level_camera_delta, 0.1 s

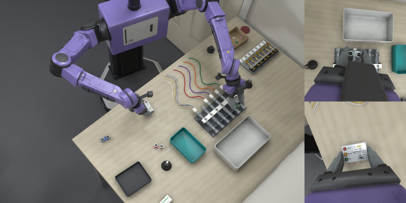R 10 1562 781, 40 89 23, 49 0 -87, 69. L 446 1442 747, 31 84 -46, -83 0 -55, 41. Base. Camera 1580, 3 89 46, 100 -3 0

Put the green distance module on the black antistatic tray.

R500501500500500500515 L500500500500500500490 B500500500
